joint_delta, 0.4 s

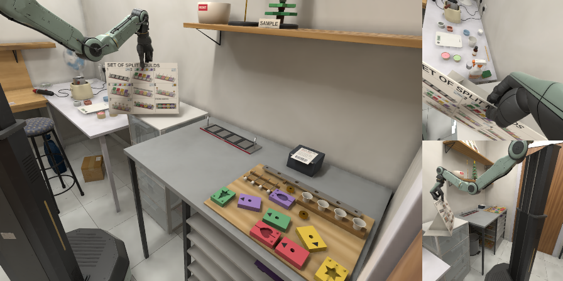R joints 33 47 72 10 -105 -30, 651 -331 319, -35 0 -94, 94 1 -35, 0, tips 20 45 148, 32 61 149, 7 62 148, -14 52 68. Torso joints 838. Base. Camera -752 -717 594, 88 -2 -48, 0 -100 3

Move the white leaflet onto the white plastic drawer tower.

R500495493500511498500t504524490i496489495m499490494r500500500 B500500500
